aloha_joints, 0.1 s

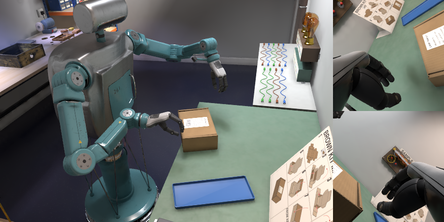R joints 32 38 -74 133 -47 -72 72, 450 -83 889, 72 8 -69, 66 20 72, 16, tips 15 31 125, 21 62 125, 4 62 125. L joints 50 50 -28 104 69 -77 -7, 537 269 923, 0 0 -100, -77 63 0, 26, tips 15 -26 124, 21 -67 125, 5 -67 125. Torso joints 258. Base. Camera 806 -968 1582, -35 77 -52, 93 37 -8
[0.876, 0.876, -0.497, 1.820, 1.201, -1.344, -0.118, 0.27, 0.015, -0.026, 0.124, 0.021, -0.067, 0.125, 0.005, -0.067, 0.125, 0.563, 0.670, -1.286, 2.325, -0.827, -1.262, 1.260, 0.17, 0.015, 0.031, 0.125, 0.021, 0.062, 0.125, 0.004, 0.062, 0.125, 0.258, 0.000, 0.000, 0.000]

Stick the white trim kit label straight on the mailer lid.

[0.875, 0.875, -0.498, 1.818, 1.200, -1.343, -0.119, 0.27, 0.016, -0.027, 0.125, 0.021, -0.068, 0.125, 0.004, -0.068, 0.125, 0.508, 0.657, -1.374, 2.309, -0.954, -1.194, 1.297, 0.17, 0.015, 0.030, 0.125, 0.021, 0.061, 0.125, 0.004, 0.062, 0.125, 0.258, 0.000, 0.000, 0.000]
